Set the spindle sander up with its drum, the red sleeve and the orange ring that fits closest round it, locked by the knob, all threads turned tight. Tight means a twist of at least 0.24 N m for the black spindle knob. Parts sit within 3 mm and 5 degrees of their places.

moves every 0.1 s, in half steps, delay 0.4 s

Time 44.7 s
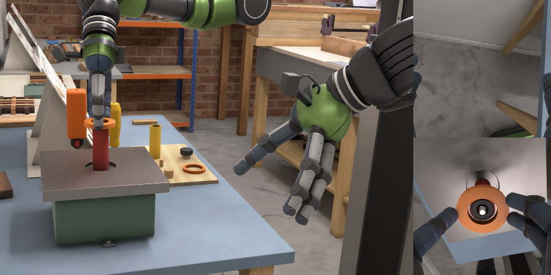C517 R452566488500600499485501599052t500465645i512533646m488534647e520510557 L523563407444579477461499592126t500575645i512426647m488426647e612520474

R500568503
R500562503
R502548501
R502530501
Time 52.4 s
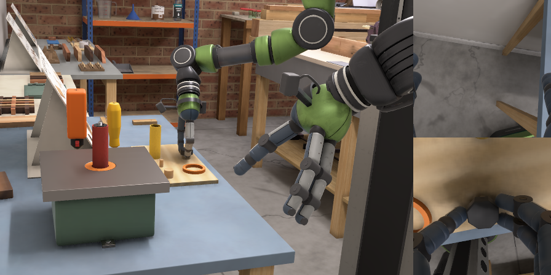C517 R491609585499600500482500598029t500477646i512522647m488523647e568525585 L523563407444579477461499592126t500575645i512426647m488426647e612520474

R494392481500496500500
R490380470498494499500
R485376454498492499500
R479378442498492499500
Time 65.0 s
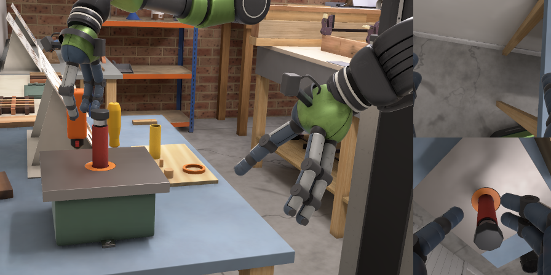C517 R444561490500600500528500596040t500471646i512528646m488528647e520510557 L523563407444579477461499592126t500575645i512426647m488426647e612520474

R575500473498488499500
R582500481498488499500m500485498
R574500501498488499500i500498500m500482498
R565500523498488499500i500488499m500485498
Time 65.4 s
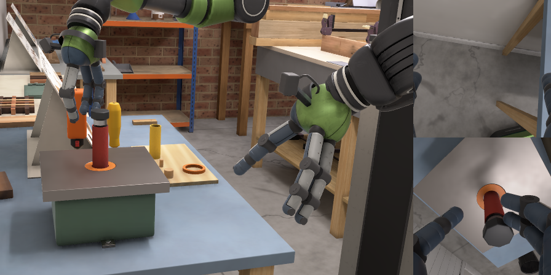C517 R446561485499600500523500597045t500471646i512528646m488537648e520509554 L523563408444579477461500592126t500575645i512426647m488426647e612520474

R533502550498490499500i500485499m500497500
R501500566500488500500i500491499m500502501
R467500560500488500500i500499500m500504501
R443498543500488500500
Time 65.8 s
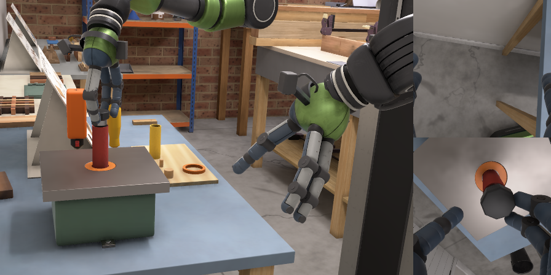C517 R457561484500600500516500599044t500471646i512537647m488527646e527514557 L523563408444579477461500592126t500575645i512426647m488426647e612520474

R432500521501488498500m500502500
R422500504502490501500t500505499i500502500
R428502483500490500500t500512498
R447500461500490500500t500514498
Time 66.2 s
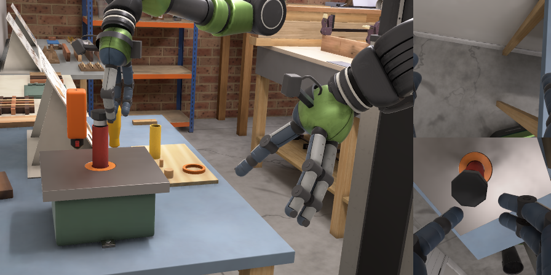C517 R458561492500600500509500600040t500470646i512526646m488527647e528515561 L523563407444579477461499592126t500575645i512426647m488426647e612520474

R482498444500488500500t500507499
R516496442499488502500t500501500
R548496459499488502500t500498501
R566496479499488502500t500497501
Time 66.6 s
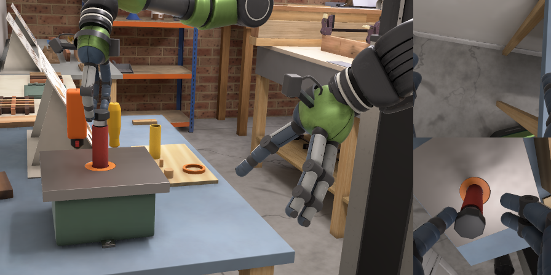C517 R446562491500600500502500600041t500470645i512528647m488528647e517509557 L523564407444579477461499592126t500575645i512426647m488426647e612520474

R579498494500488500500
R582500504500488500500t500499500m500486498
R570500523500488497500m500483498
R553500539500488497500i500487499m500486498
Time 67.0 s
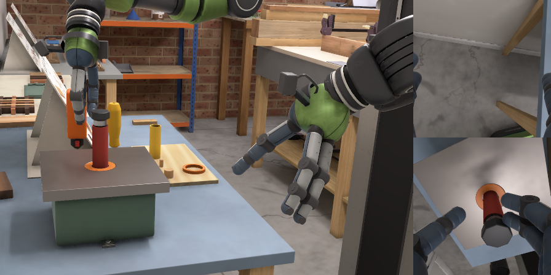C517 R447561484499600500495500600043t500473645i512528647m488537648e518507553 L523563408444579477461500592126t500575645i512426647m488426647e612520475

R517500555500488497500i500485499m500497500
R482500561500488500500i500492499m500502500
R452500547500490500500i500499500
R435500527500488500500i500502500m500503500
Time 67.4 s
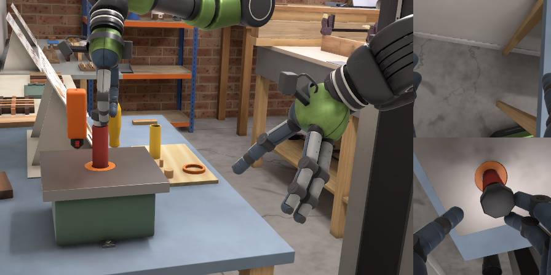C517 R459561485499600500487500599044t500471646i512536647m488527646e525513557 L523563408444579477461500592126t500575645i512426647m488426647e612520474

R430498500500488500500
R425498484502488501500
R436502465502490501500t500512498
R461500448500490500500t500513498
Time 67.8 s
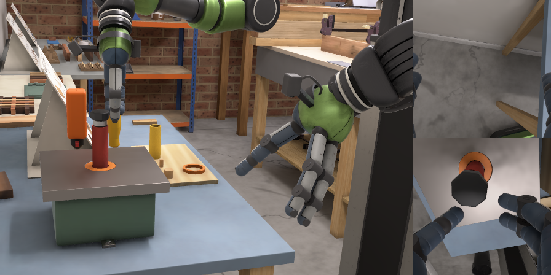C517 R456562493500600500481500598040t500470646i512526646m488527646e523513560 L523563407444579477461499592126t500575645i512426647m488426647e612520474

R501498441500490500500t500506499
R534496448499488502500t500501500
R559496471499488502500t500498500
R570496497499488502500
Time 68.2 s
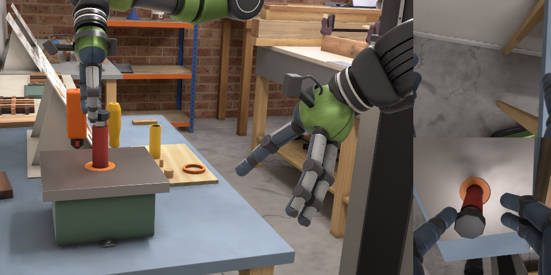C517 R445562489500600500474500596041t500470645i512528647m488528646e512504553 L523564407444579477461499592126t500575645i512426647m488426647e612520474

R578500516500488497500
R577500527500488497500m500486499
R564502541500488497500m500482498
R553504557502490497500t500500501i500492499m500482498
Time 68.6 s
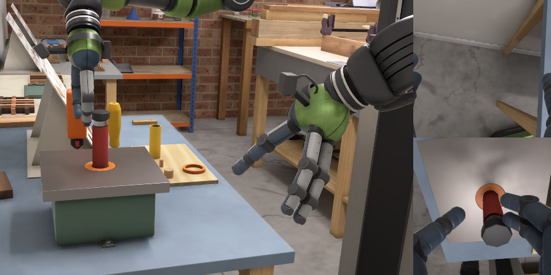C517 R449562482499600500467500594044t500472645i512528647m488537647e515505551 L523563407444579477461500592126t500575645i512426647m488426647e612520475

R507498560500490500500i500486498m500495499
R468498556501490498500m500502500
R440500530501488498500i500498500
R433502503501490498500m500503501
